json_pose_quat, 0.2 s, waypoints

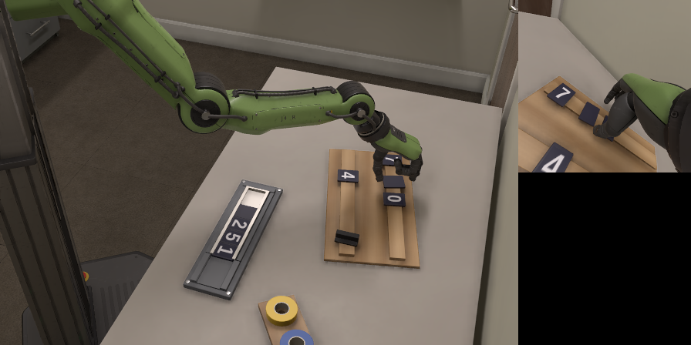R 650 -285 52, 2 -1 -100, 96 -30 2, 34, tips 15 13 125, 15 81 125, 6 44 74, -10 40 66. Base. Camera 95 -1191 946, 21 73 -65, 96 -28 -1
{"arm": {"position": [0.650, -0.285, 0.052], "rotation": [0.010, 0.805, 0.593, 0.004], "gripper": 0.034, "thumb": [0.015, 0.013, 0.125], "index": [0.015, 0.081, 0.125], "middle": [0.006, 0.044, 0.074], "ring": [-0.010, 0.040, 0.066]}, "base": [0.000, 0.000, 0.000]}

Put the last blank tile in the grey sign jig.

{"arm": {"position": [0.652, -0.280, 0.034], "rotation": [0.010, 0.802, 0.597, 0.005], "index": [0.015, 0.080, 0.125], "ring": [-0.010, 0.040, 0.065]}, "base": [0.000, 0.000, -0.001]}
